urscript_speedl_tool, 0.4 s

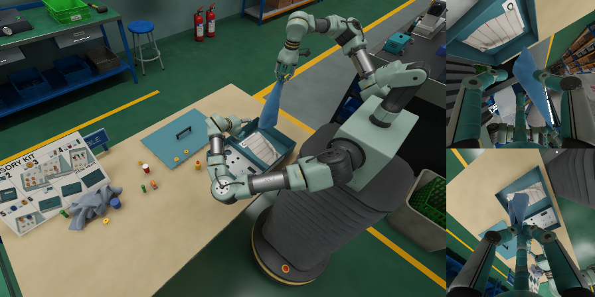R 307 592 932, 0 100 0, -28 0 -96, 0, tips 0 -8 149, 7 6 149, -3 5 146. L 143 793 813, 59 57 57, -69 0 72, 50, tips 0 33 147, 29 -17 146, -28 -17 146. Base. Camera 1062, 4 77 64, 100 -5 0

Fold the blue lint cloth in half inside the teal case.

speedl(in_tool([0.001, -0.004, 0.000, 0.00, 0.00, 0.00]), a=5) # right
rq_move(246) # right
set_thumb([0.000, 0.000, 0.000]) # right
set_index([0.000, 0.000, 0.000]) # right
set_middle([0.000, 0.000, 0.000]) # right
speedl(in_tool([-0.001, 0.001, 0.002, 0.00, 0.00, 0.00]), a=5) # left
rq_move(164) # left
set_thumb([0.000, 0.000, 0.000]) # left
set_index([0.000, 0.000, 0.000]) # left
set_middle([0.000, 0.000, 0.000]) # left
set_base([0.000, 0.000, 0.000])
